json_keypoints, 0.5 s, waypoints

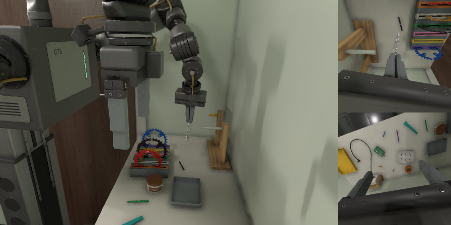R 441 -341 382, 0 0 -100, 0 100 0, 110. L 514 138 204, -1 19 -98, -99 13 3, 2. Base. Camera 539 -649 519, -13 93 -35, 99 14 2
{"right": {"points": [441.1, -340.6, 502.0, 441.1, -405.6, 382.0, 441.1, -275.6, 382.0]}, "left": {"points": [515.3, 115.5, 322.0, 503.5, 139.5, 204.5, 525.5, 136.7, 203.8]}, "base": [0.0, 0.0, 0.000]}

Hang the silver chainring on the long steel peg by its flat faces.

{"right": {"points": [440.8, -340.5, 502.1, 440.8, -405.5, 382.1, 440.8, -275.5, 382.2]}, "left": {"points": [541.2, 117.3, 315.8, 530.1, 140.8, 198.2, 550.0, 141.9, 198.3]}}
